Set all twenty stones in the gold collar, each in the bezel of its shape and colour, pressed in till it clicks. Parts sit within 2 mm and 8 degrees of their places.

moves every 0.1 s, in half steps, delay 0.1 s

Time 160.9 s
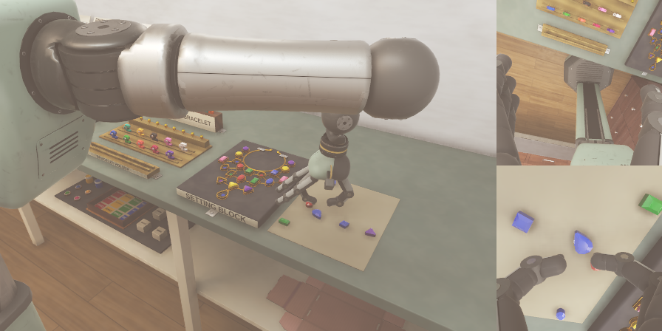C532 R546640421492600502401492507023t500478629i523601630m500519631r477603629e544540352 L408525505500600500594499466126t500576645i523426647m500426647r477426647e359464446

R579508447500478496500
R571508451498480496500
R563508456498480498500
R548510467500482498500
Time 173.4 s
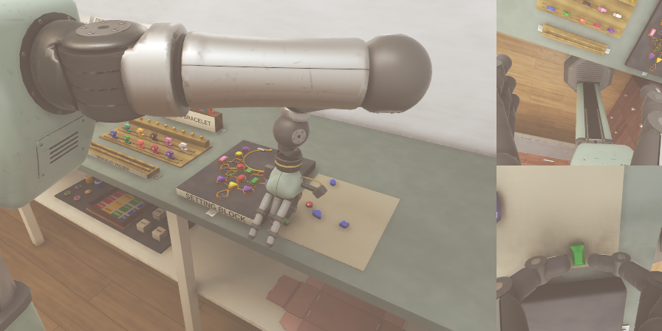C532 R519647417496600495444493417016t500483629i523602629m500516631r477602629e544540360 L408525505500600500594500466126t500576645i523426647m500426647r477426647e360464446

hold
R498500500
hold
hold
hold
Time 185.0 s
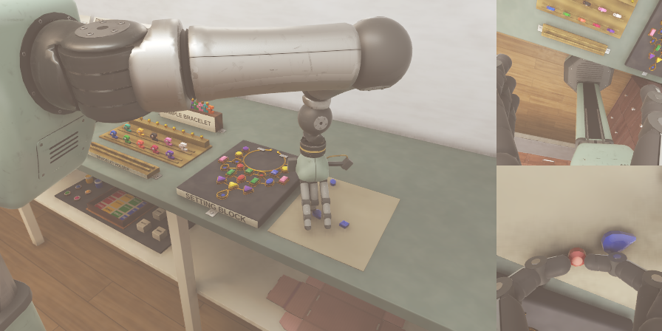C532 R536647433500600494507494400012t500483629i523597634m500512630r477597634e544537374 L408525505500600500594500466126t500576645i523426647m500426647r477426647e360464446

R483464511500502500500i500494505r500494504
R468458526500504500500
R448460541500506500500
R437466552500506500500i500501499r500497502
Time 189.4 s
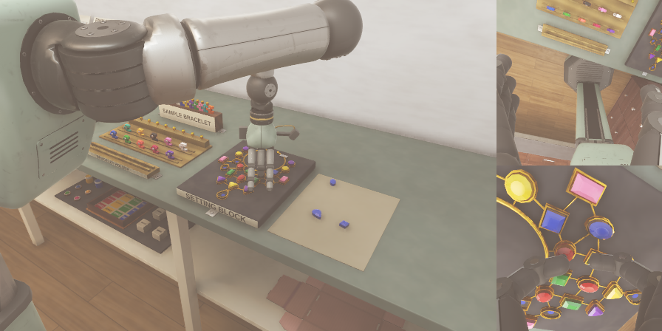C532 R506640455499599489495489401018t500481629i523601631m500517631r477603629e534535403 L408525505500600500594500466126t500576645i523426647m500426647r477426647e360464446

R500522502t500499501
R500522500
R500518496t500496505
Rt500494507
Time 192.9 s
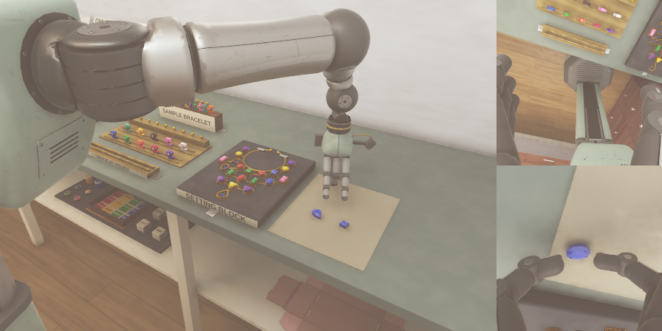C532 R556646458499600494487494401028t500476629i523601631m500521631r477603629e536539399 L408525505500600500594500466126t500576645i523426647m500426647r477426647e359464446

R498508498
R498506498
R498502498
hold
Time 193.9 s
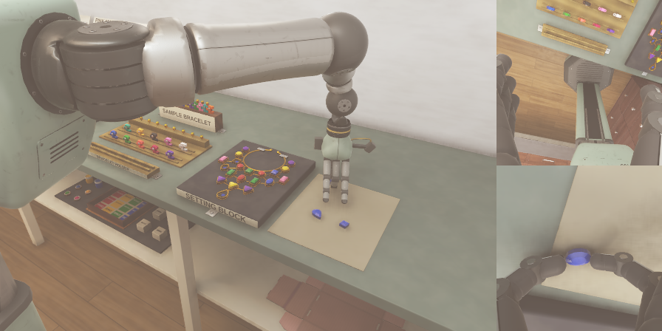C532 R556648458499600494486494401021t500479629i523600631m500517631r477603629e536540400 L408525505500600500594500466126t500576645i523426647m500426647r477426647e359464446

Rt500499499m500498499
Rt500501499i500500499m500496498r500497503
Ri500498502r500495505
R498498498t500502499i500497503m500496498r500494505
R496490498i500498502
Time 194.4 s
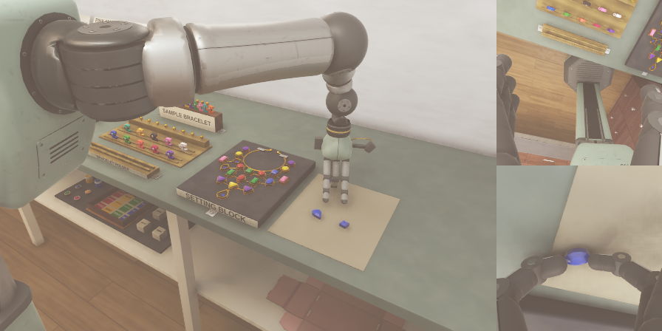C532 R556648458499600494486494401019t500479629i523597634m500516630r477598633e536540400 L408525505500600500594500466126t500576645i523426647m500426647r477426647e359464446

R494482498r500496503
R480468501500504500500i500498501m500496499r500495503
R462460504500506500500r500495503
R434460508500510500500r500495503
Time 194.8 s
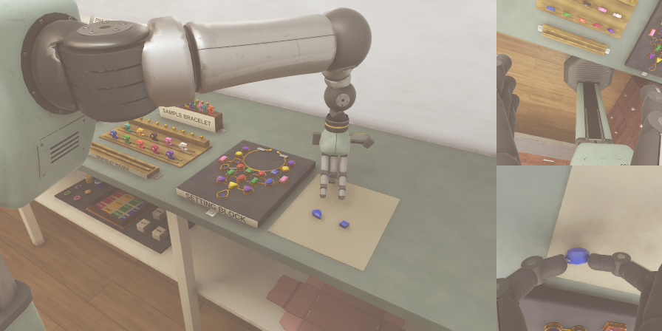C532 R552643459499600494484494401019t500479629i523593637m500516631r477593637e537537398 L408525505500600500594500466126t500576645i523426647m500426647r477426647e359464446

R415466511500514500500r500496503
R405474512500514500500e497486508
R403478514500514500500e493486516
R403482514500514502500
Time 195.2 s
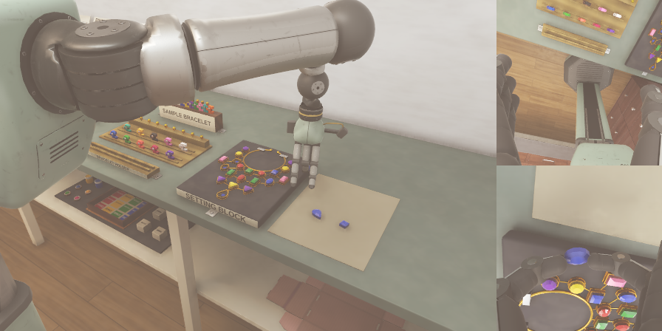C532 R532637462499600494474494404019t500479629i523590639m500516631r477589639e537534398 L408525505500600500594500466126t500576645i523426647m500426647r477426647e359464446

R403486514500514502500
R401488514500514500500
R403488514500516500500e478484539
R401490514500516502500e473482546 Le512506497
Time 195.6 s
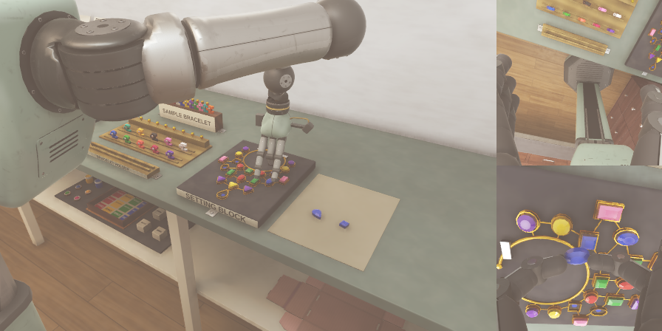C532 R514635464498600495465494407019t500479629i523590639m500516631r477589640e535534402 L408525505500600500594500466126t500576645i523426647m500426647r477426647e359464447

R403492514500514500500e471494546
R401496512500514500500
R407500514500514500500
R417510513500514502500
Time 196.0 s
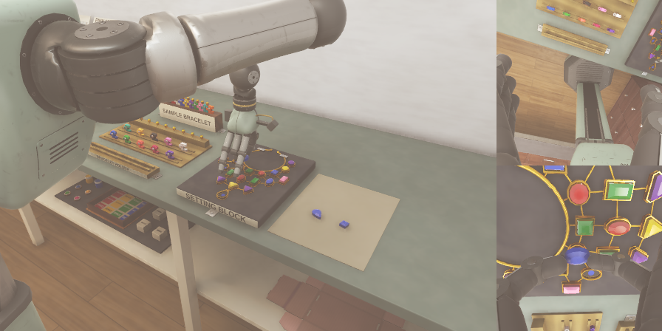C532 R490634468498600495453495412019t500479629i523590639m500516631r477589640e527532414 L408525505500600500594500466126t500576645i523426647m500426647r477426647e360464446

R432518508500512502500
R458522505500510500500
R480522499500506500500
R494514498
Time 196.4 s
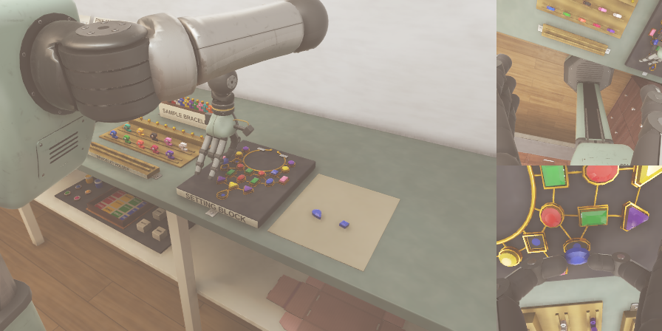C532 R480638470497600495447494416019t500479629i523590639m500516631r477589640e523536419 L408525505501600500594499466126t500576645i523426647m500426647r477426647e360464446

hold
hold
hold
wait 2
R500498498
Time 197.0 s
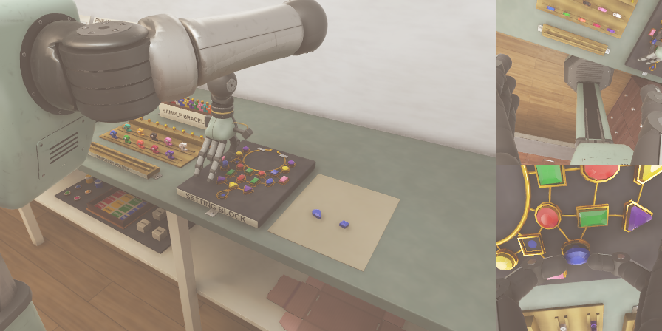C532 R480639470497600495447494416019t500479629i523590639m500516631r477589640e523537419 L408525505501600500594499466126t500576645i523426647m500426647r477426647e360464446

hold
R500498498
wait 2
R498500500500502500500
R498504500
R498504498
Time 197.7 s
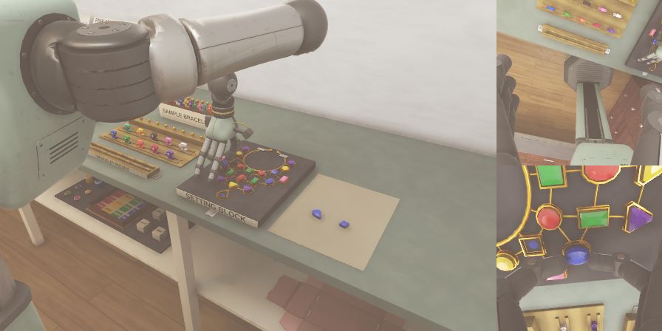C532 R480639470497600495446494416019t500479629i523590639m500516631r477589640e523537419 L408525505500600500594499466126t500576645i523426647m500426647r477426647e360464446

R500504498
R500504498
R498504498
hold
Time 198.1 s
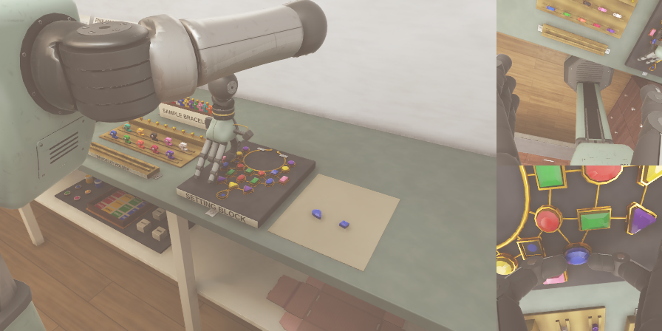C532 R480641470496600495446494416019t500479629i523590639m500516631r477589640e523538419 L408525505500600500594499466126t500576645i523426647m500426647r477426647e360464446

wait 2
Rt500501500i500502498m500498499
Rt500501500i500501500m500499500
Rt500499500m500501500
hold
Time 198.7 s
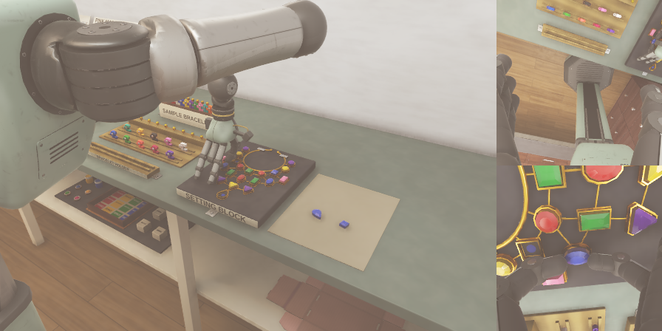C532 R480641470496600495446494416019t500479629i523589640m500516631r477589640e523538419 L408525505500600500594499466126t500576645i523426647m500426647r477426647e360464446

Rt500498500m500502500
Rt500497500i500505497m500504500r500505497
Rt500499500i500508494r500509493
Ri500509493r500510492
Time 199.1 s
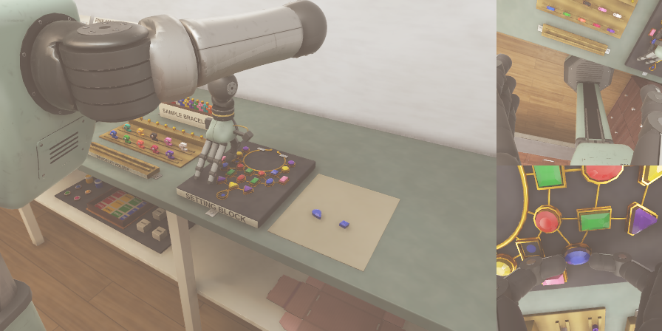C532 R480641470496600495446494416023t500477629i523593637m500518631r477591638e523538419 L408525505500600500594499466126t500576645i523426647m500426647r477426647e360464446

Rt500501500i500507494r500509493
Ri500504496
Ri500504496r500504497
hold
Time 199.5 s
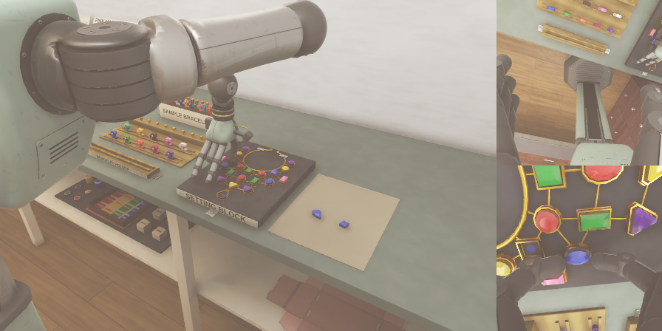C532 R480641470496600495446494416025t500478629i523598633m500520631r477602630e523538419 L408525505500600500594499466126t500576645i523426647m500426647r477426647e360464446

R498494498498500500500i500502498
R498490498496500502500
R493488490494500504500
R484488475494500504500
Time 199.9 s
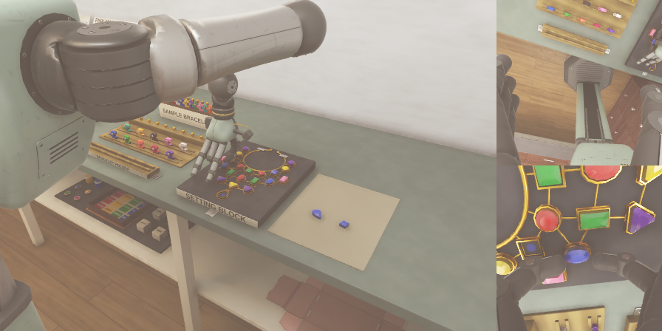C532 R480640469495600493446491416025t500478629i523596635m500520631r477602629e523537420 L408525505500600500594499466126t500576645i523426647m500426647r477426647e360464446

R482496473
R489510487
R498518496
R502522500
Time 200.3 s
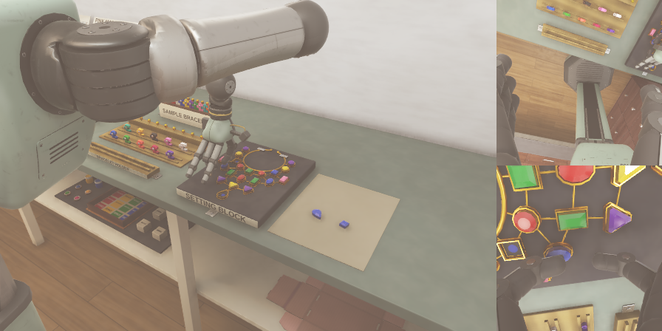C532 R478640466494599491446489416023t500479627i523595635m500520631r477602629e524538419 L408525504501600500594499466126t500576645i523426647m500426647r477426647e360464446

R502524498e493506510
R500520496t500496505e491504511 Le506504504
Rt500495506e495508508
Rt500493507 Le510506499
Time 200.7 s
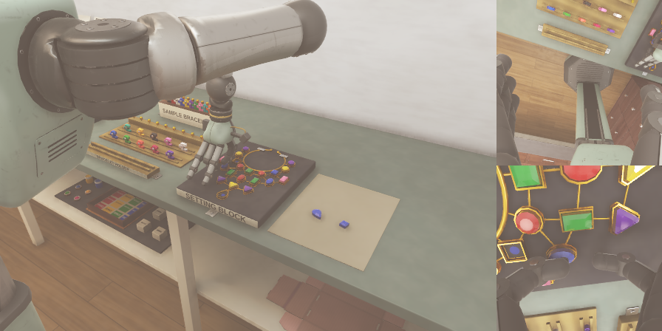C532 R478641467494600492446491417020t500482624i523595635m500520631r477602629e523538419 L408525505501600500594499466126t500576645i523426647m500426647r477426647e359464447

Rt500492508
Rt500491509
Rt500490510
R499506492t500497506i500507494m500497499
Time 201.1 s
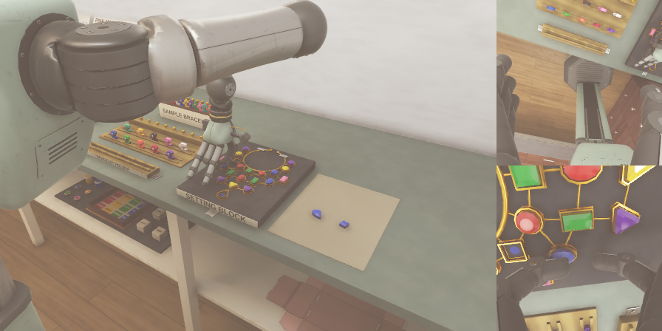C532 R478641467494600493446491416020t500482624i523595635m500520631r477602629e523538419 L408525504501600500594499466126t500576645i523426647m500426647r477426647e360465446

R501490492t500498504m500494497
R513480487t500505500i500503497m500487494r500497503
R529478478498502500500t500511495i500498502m500481490r500494505
R548482463500504500500t500501501i500504496m500503502r500501499
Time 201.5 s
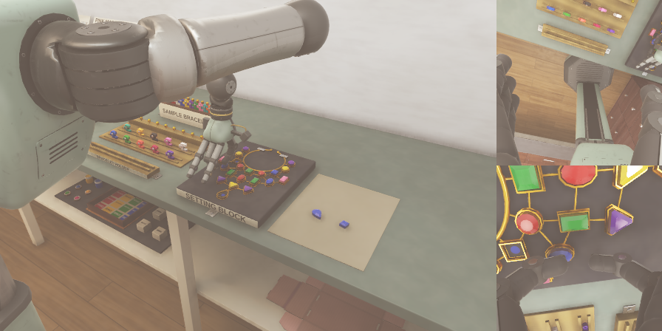C532 R479639465494599491446489416017t500481628i523599633m500514628r477602630e525537418 L408525505501600500594499466126t500576645i523426647m500426647r477426647e360465446

R565488452500504500500t500497502i500507494
R575494445500506498500i500505495
R581498443500506498500i500503498e540490429
R581502443500506498500
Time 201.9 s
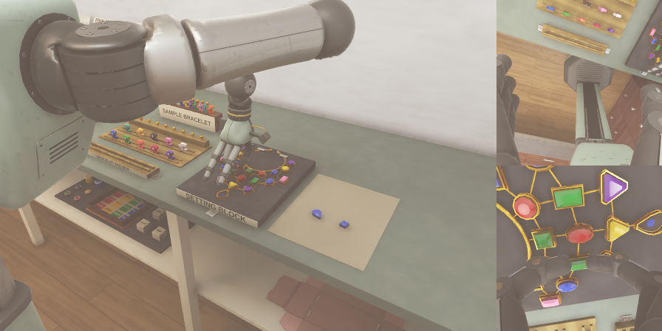C532 R495636454494599492442490419017t500482629i523602630m500516630r477602629e536534400 L408525504501600500594499466126t500576645i523426647m500426647r477426647e360464446

R579502445502506498500
R581502443502508500500
R580504441500508500500
R579504443500506498500
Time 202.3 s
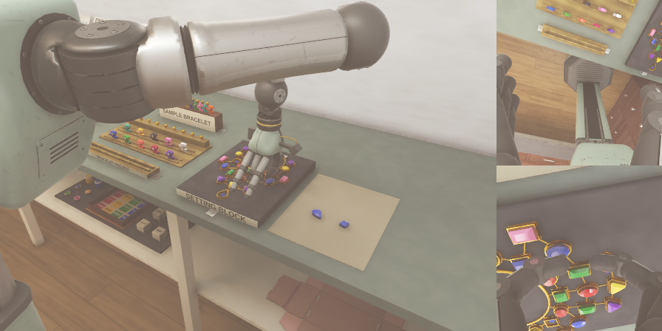C532 R513637442494600493438491422019t500481629i523603629m500517630r477603629e542535382 L408525505501600500594499466126t500576645i523426647m500426647r477426647e360465446

R581504443502506498500
R579506445502506498500
R581508443500506498500
R581508443500506498500
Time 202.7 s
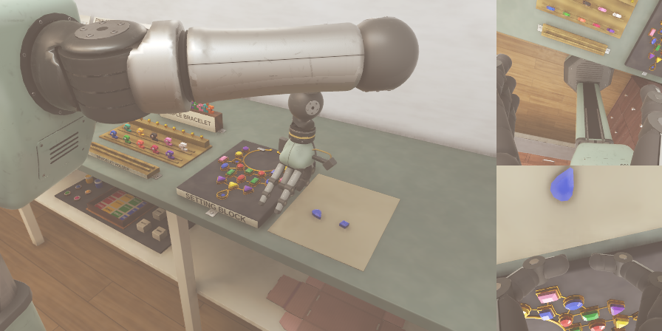C532 R531639430495600494435492425019t500481629i523603629m500517630r477603629e544537365 L408525505500600500594499466126t500576645i523426647m500426647r477426647e360465446

R579510443502508498500
R573512447502506498500
R563514454502506498500
R546516465500506498500
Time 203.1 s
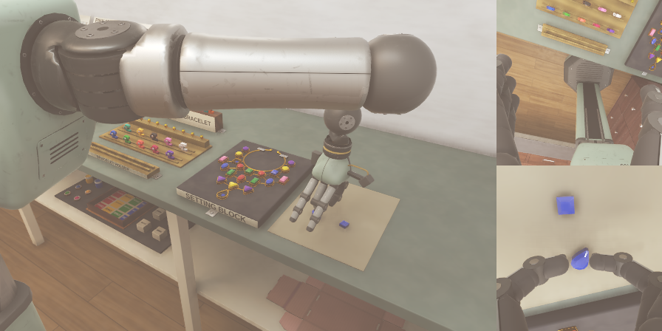C532 R549642418495600495431493428019t500481629i523603629m500517630r477603629e544539354 L408525504500600500594499466126t500576645i523426647m500426647r477426647e360465446

R527516480500504498500
R511512491
R504506496
hold
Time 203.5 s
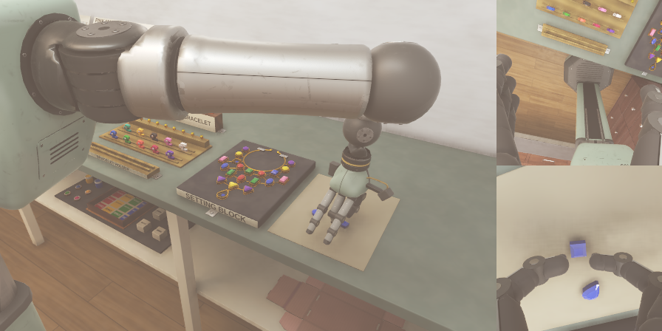C532 R554645415496600496429494429019t500481629i523603629m500517630r477603629e544540353 L408525505500600500594499466126t500576645i523426647m500426647r477426647e360465446

hold
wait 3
R496496500
hold
hold
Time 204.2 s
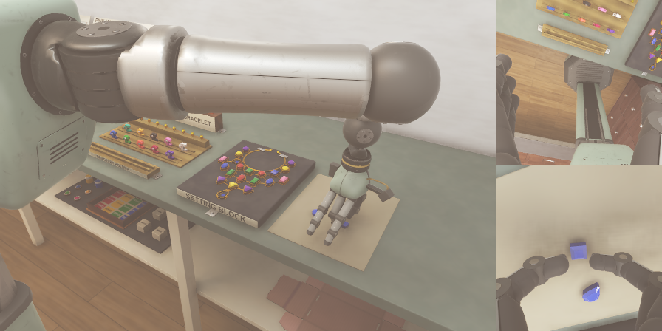C532 R554645415496600496429494430019t500481629i523603629m500517630r477603629e544540353 L408525505500600500594500466126t500576645i523426647m500426647r477426647e360465446

hold
R496502498
R496506496e502494506
R498508496
R498508500
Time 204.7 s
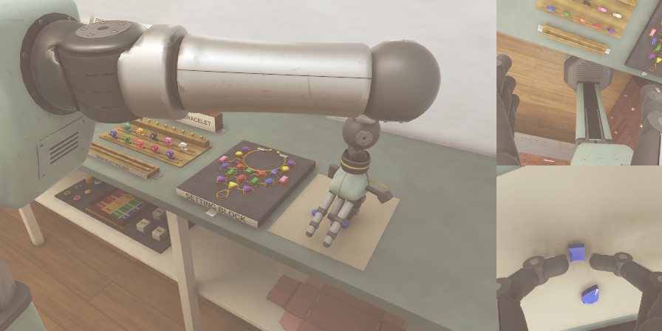C532 R554646414496600496429494430019t500481629i523603629m500517630r477603629e544540353 L408525505500600500594500466126t500576645i523426647m500426647r477426647e360464446

R498506498
R498502500
hold
hold
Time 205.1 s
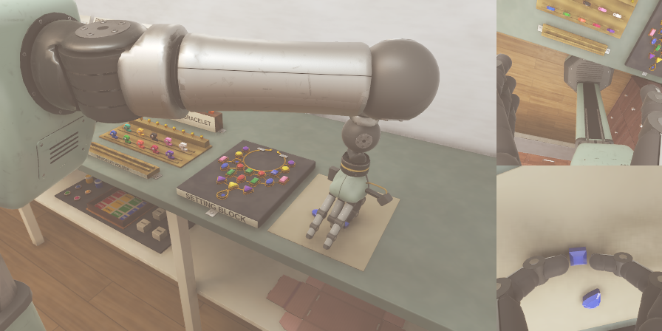C532 R554648414496600496429494430019t500481629i523603629m500517630r477603629e544540354 L408525505500600500594500466126t500576645i523426647m500426647r477426647e360464446

R498498498
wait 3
Rt500504500m500497500
Rt500506500m500495500
hold
Rt500504500m500495500
Rt500500499i500499501m500498499r500499501
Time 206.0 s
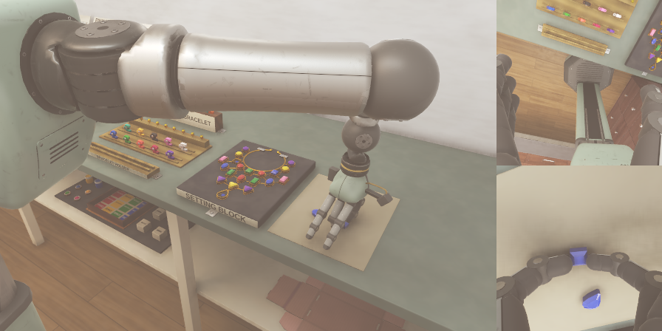C532 R554648414496600496429494430012t500485629i523603629m500514630r477603629e544540354 L408525505500600500594500466126t500576645i523426647m500426647r477426647e360464446

R498498498t500500499i500494505m500497498r500496503
R498494498t500502499m500496498r500494505
R496486500t500502499i500494505r500494505
R489478509i500494505r500494505
